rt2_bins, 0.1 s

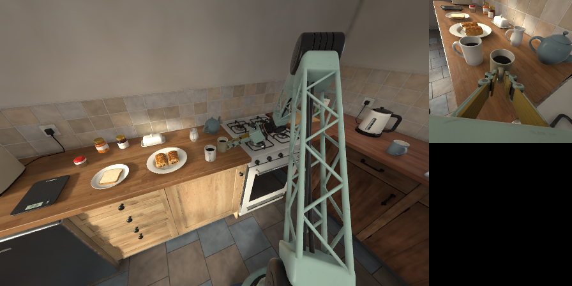R 822 -267 982, 48 66 -57, 81 -59 0, 21. Head -22 35. Camera 62 177 1594, 76 -31 -57, -37 -93 0

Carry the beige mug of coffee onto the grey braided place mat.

0 128 128 128 128 128 128 255 128 128
